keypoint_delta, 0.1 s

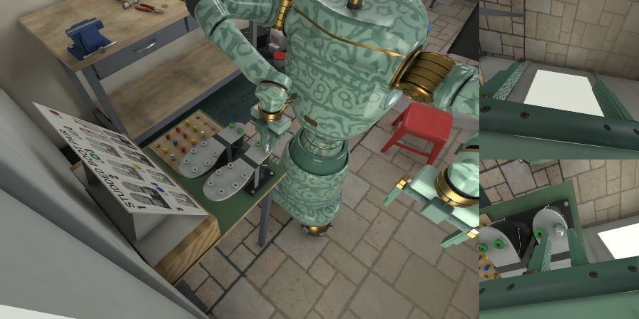R 72 654 527, 0 100 0, 69 0 -72, 25. L 343 524 216, 0 100 0, 69 0 -73, 110. Base. Camera 830, -2 82 58, 100 2 0

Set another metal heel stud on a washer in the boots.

R500485499491501490507501512 L500500500
